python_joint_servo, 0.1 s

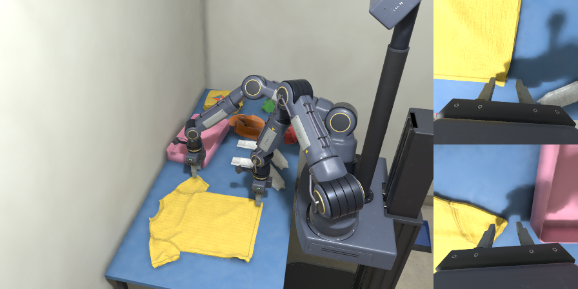R joints 6 77 7 53 -34 54 17, 631 -184 36, -1 0 -100, 0 -100 0, 46. L joints -60 77 -23 103 28 20 24, 327 -82 35, 0 0 -100, 1 -100 0, 45. Torso joints 591. Base. Camera 163 1032 1159, 23 -76 -60, -96 -27 -3
right.servo_j([0.100, 1.340, 0.130, 0.921, -0.594, 0.950, 0.300])
right.gripper.move(0.046)
left.servo_j([-1.048, 1.342, -0.394, 1.793, 0.489, 0.350, 0.418])
left.gripper.move(0.045)
torso.move(0.591)
base.move(0.000, 0.000, 0.000)

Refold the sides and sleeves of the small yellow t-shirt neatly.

right.servo_j([0.104, 1.367, 0.126, 0.903, -0.595, 0.937, 0.297])
left.servo_j([-1.032, 1.369, -0.381, 1.783, 0.492, 0.326, 0.413])
